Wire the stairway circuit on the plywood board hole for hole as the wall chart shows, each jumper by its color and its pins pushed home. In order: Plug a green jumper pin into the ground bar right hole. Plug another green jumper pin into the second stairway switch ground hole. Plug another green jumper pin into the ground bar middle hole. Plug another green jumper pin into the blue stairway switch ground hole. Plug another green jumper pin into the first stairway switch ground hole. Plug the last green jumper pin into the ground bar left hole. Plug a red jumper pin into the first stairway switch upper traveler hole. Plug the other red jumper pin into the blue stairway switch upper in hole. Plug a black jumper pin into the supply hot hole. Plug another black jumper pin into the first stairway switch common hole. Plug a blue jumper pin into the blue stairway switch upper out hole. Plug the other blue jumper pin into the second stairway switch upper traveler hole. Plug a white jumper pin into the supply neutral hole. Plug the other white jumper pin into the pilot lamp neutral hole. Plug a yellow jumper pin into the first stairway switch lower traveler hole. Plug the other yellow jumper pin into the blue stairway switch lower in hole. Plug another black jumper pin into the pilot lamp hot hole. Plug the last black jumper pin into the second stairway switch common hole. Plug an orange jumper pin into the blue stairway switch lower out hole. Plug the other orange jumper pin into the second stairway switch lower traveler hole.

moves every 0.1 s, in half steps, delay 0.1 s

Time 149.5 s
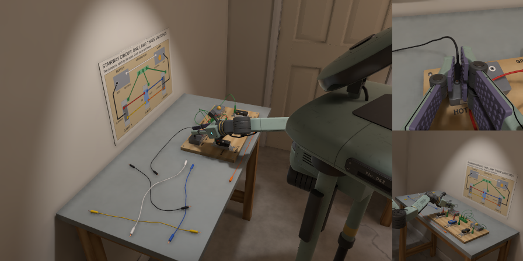C533 R498689536425541551556500583007e634672511

R503520498
R503526498
R502528499
R500528500
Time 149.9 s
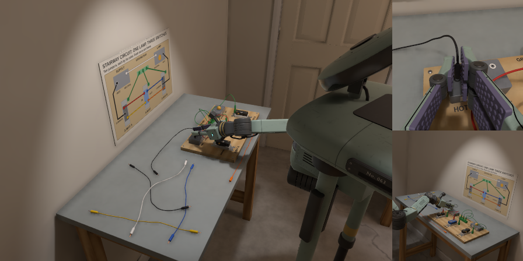C533 R499691535424541551556500583007e635674511

hold
hold
hold
hold
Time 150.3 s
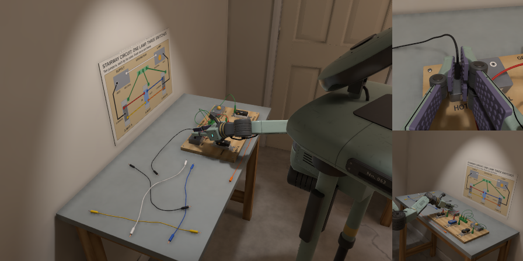C533 R499691535424541551556500583007e635675511

hold
hold
hold
hold
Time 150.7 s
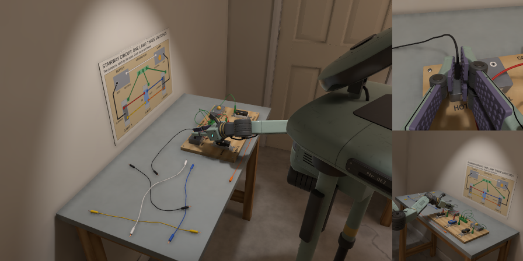C533 R499691535424541551556500583007e635675511

hold
hold
hold
R498518501
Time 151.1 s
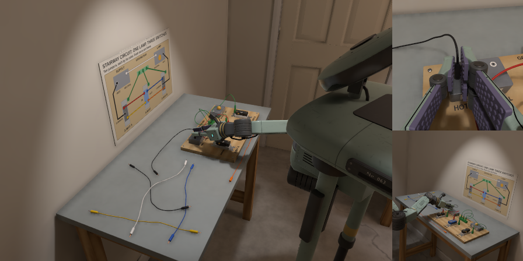C533 R499691535424541551556500583007e635675511

R500510500
R500502500496500495510e500480503
R500502500498500497506e497480502
Re498490501
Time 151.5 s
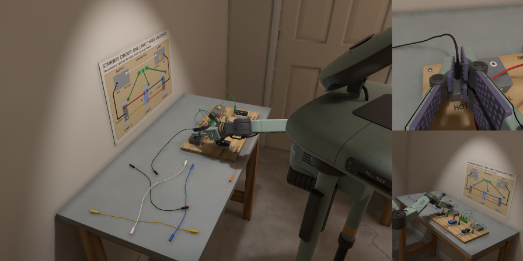C533 R499691535425542551556500583011e635672511

hold
R502498499
R505498496
R511494494
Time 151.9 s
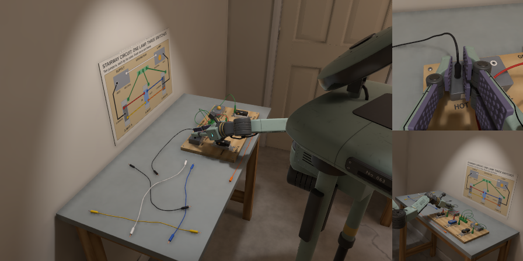C533 R499691535425543550556500583014e635672511

R520488487
R526484482499500498503
R524484486
R515484490496500495500
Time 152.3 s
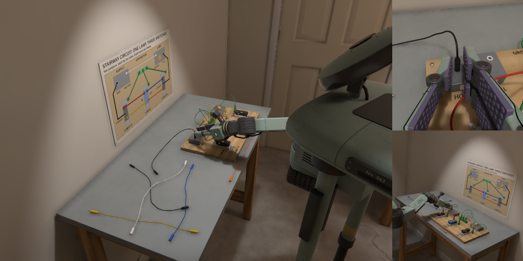C533 R504688532425543550556500583017e639669508

R511478494493500491500
R509470495489498483500e494412499
R509458495486500476500
R506452495481500472500
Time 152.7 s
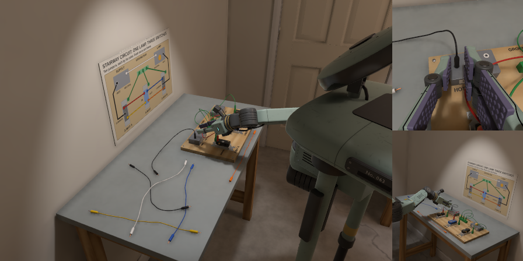C533 R506682531431555547556500583017e639654508

R501448492479500470500
R493450488479502470500
R477450477479504470500
R463458466481506472500e407458530
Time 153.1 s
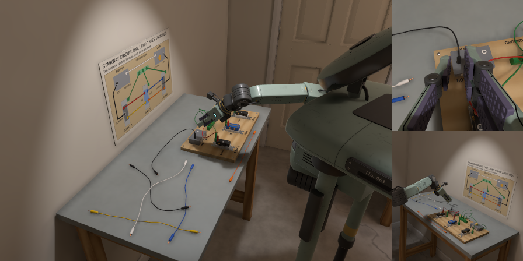C533 R504671528445575538557500582017e628634509

R447468452482510474500e382488544
R434480442481512476500e363498542
R424490435481514476500e351496531
R421502432483514478500e346508521
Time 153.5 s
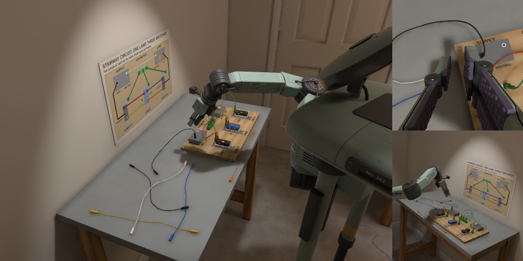C533 R491666517462588530563501577017e601632517

R422518434483514478500e357508508
R425532437481514479500
R430544440481514479500
R434556442480514480500
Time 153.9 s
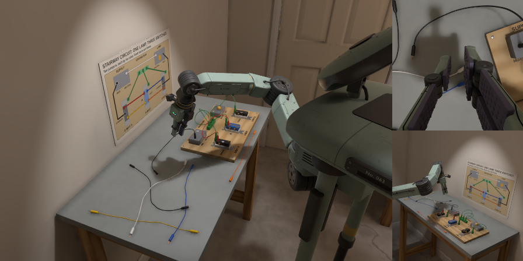C533 R476671503480596520571500570017e572633516

R437562445480512480500
R437566445478512482500
R443558450482512484500e418522473
R453550456484510487500e432520475
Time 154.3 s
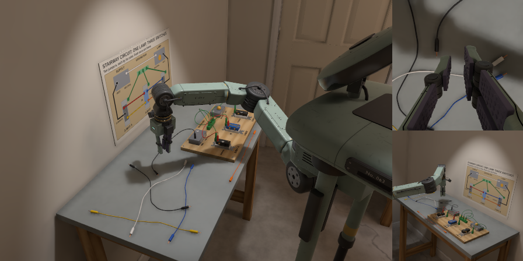C533 R464683493494600508576500565017e556636513

R465534469488508491500e452516481
R478522482492504496500
R490512490496502498500
hold
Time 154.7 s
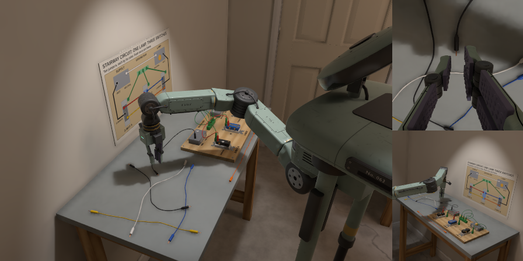C533 R457690487500600500580500561017e544640508

hold
hold
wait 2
R497508505
R495518509
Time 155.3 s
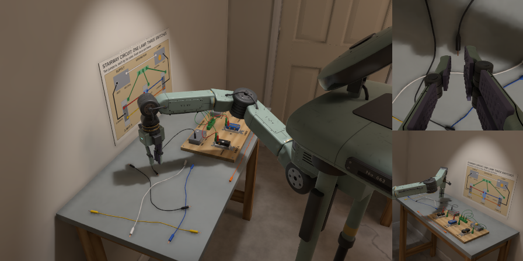C533 R457690487500600500580500561017e544640508

R488534514
R485546517500502500500
R488550517
R491544512
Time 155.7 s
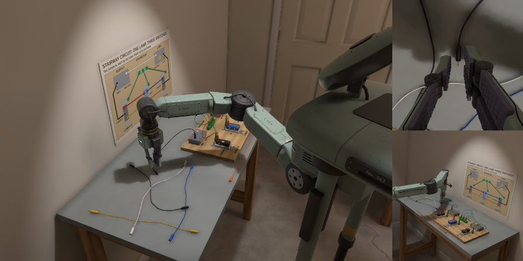C533 R455698490501600500580500560017e543645509

R495536507
R498526504
R498516501
R500508500
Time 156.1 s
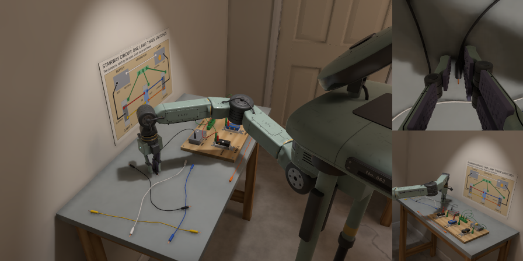C533 R454705492500600500580500560017e542648509

R500504500
hold
R500504500500500500492
R500504500500500500492
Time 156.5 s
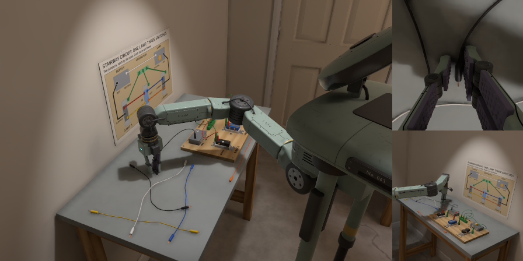C533 R454705492500600500580500560015e542648509

R500504500500500500485
hold
hold
hold
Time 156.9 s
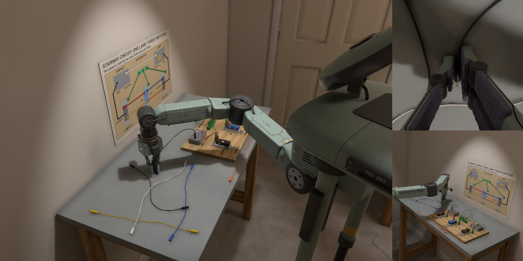C533 R454705492500600500580500560007e542648509

R500502500
R500492500
R500480500
R500464500
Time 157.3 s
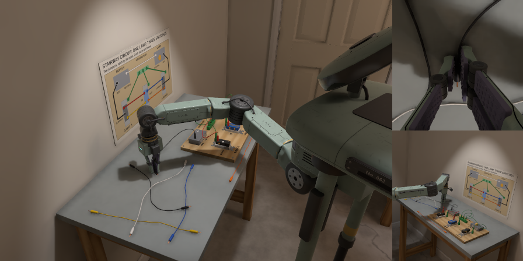C533 R454703492500600500580500560007e543647509

R500456500
R500460500
R502472499
R500484500
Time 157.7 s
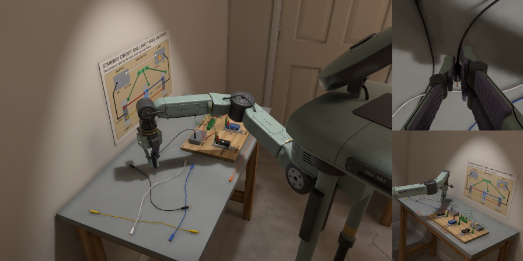C533 R454696492500600500580500560007e543643508

hold
hold
hold
R504490505501498502500
R507476512505496503500
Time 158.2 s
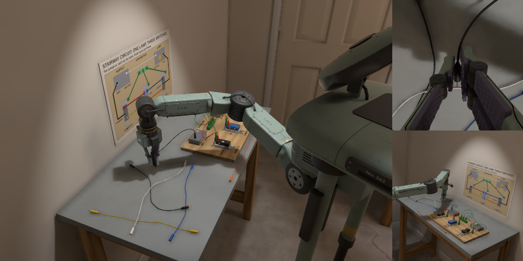C533 R454694492500600500580500560007e543642508

R514454522509492508500
R520436532514488512500
R529422543517484515500
R534416552518482516500
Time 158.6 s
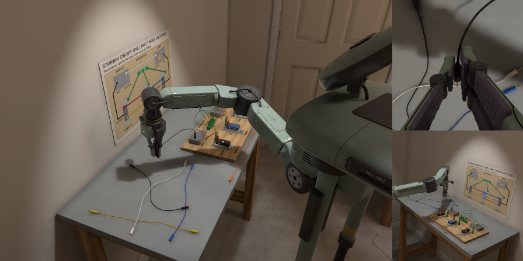C533 R458682498491599509574500567007e551635510

R539422563519482518500
R546430571518482519500
R549440576518482519500
R552446579518482519500e591518528
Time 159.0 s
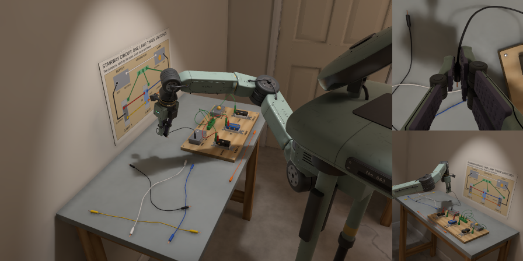C533 R467667513476595520565501576007e569629514

R553446583517482522500e588540530
R554448582514482522500e590540524
R556450581516482523500
R557454572516482523500
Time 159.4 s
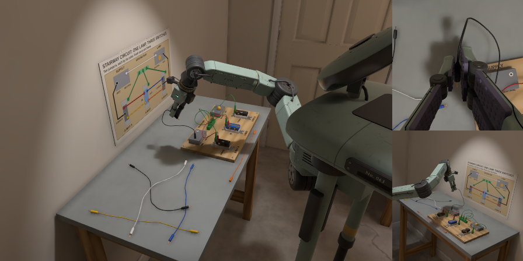C533 R479655530457586527554501584007e589637519

R563468557513482523500
R571484538513482523500e610542498
R583506511511482524500
R591522490511482524500
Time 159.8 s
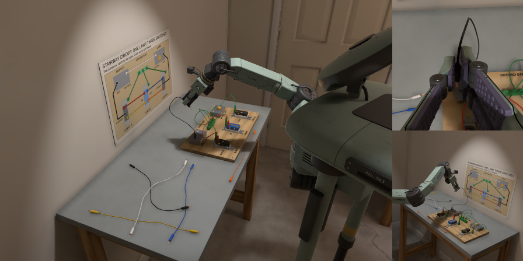C533 R494652538440575528542500591007e612646519

R594534480510480525500
R591542474507480525500
R587554472506480523500
R577564472506482523500
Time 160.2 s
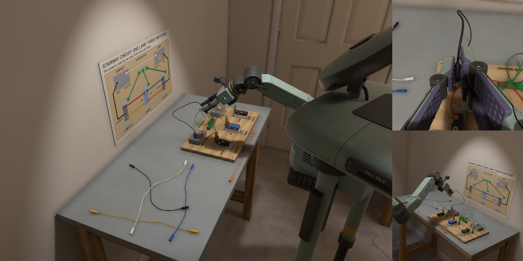C533 R514660533424560524529500596007e637671510

R564574475506482523500
R551580478503482523500
R536576482502486519500
R524568486501490512500
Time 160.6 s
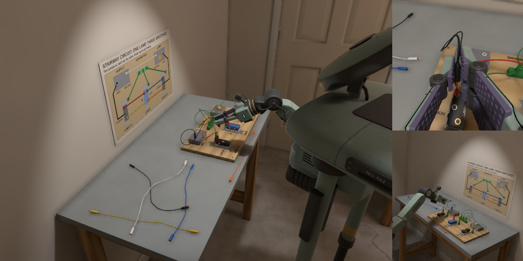C533 R525675528412545516518500598007e647702492

R515554490502494506500
R508540497500496503500
R502526499
R500516500
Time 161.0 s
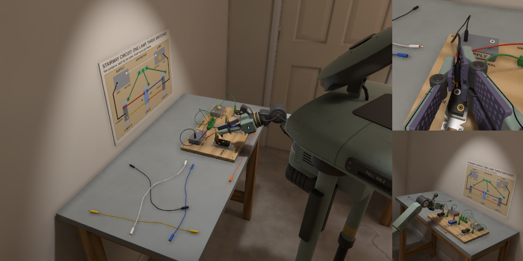C533 R527684527410542514515500599007e647712484

hold
hold
R500500500
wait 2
R503504500
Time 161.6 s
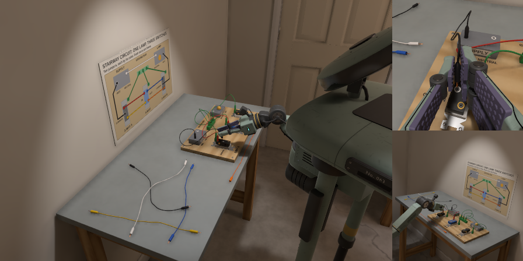C533 R527685527410542514515500599007e647713484

R503508500
R500510500
R496512501
R496510501
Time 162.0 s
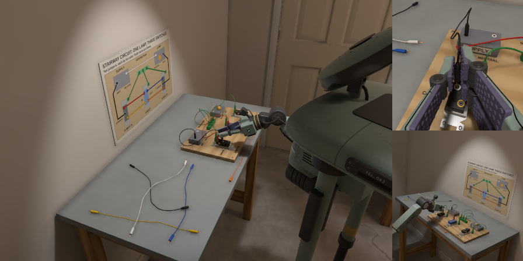C533 R527687527410542514515500599007e646714483

R497508502
R498506501
R498506501
hold
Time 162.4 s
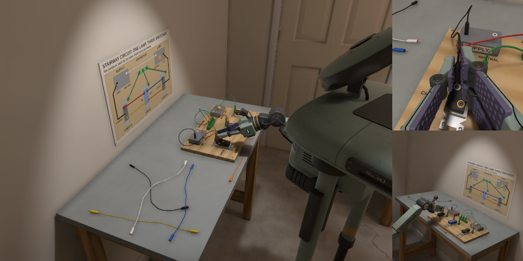C533 R527688527410542514515500599007e646715483

R498506501
hold
hold
R503506500
